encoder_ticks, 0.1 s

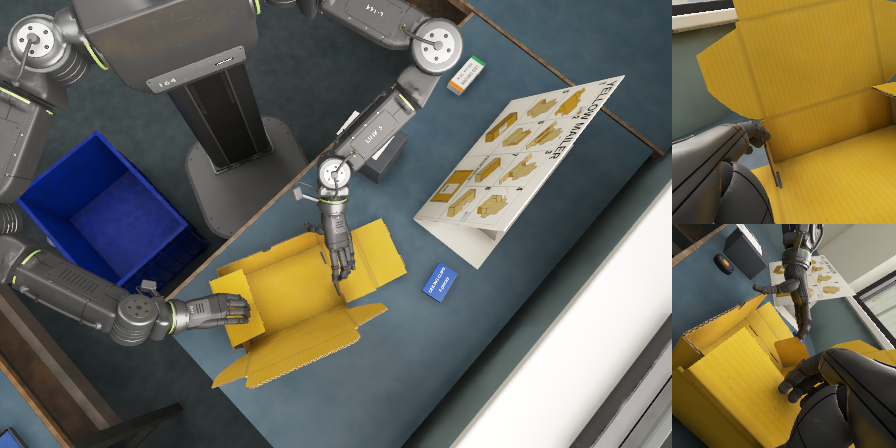R joints 75 49 -93 87 125 -40 -79, 554 -142 96, 24 19 -95, 3 98 20, 52, tips 12 7 104, 18 72 105, 3 72 105, -11 72 102, -23 74 92. L joints 80 46 -114 115 10 -44 125, 512 80 71, 14 -48 -87, -99 -7 -12, 81, tips 12 31 89, 17 -110 90, 4 -111 91, -10 -111 88, -26 -106 69. Torso joints 727. Base. Camera 704 26 1045, -24 11 -96, 41 91 1
2900,2610,990,3036,3471,1597,1153,52,12,7,104,18,72,105,3,72,105,-11,72,102,-23,74,92,2961,2574,752,3358,2158,1551,3467,81,12,31,89,17,-110,90,4,-111,91,-10,-111,88,-26,-106,69,727,0,0,2048

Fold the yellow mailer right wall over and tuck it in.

2900,2608,990,3033,3471,1596,1153,52,12,7,104,18,70,105,4,72,105,-11,73,102,-23,74,92,2868,2613,818,3337,2011,1628,3598,81,10,31,89,18,-110,90,3,-110,91,-10,-111,88,-26,-106,69,726,0,0,2048
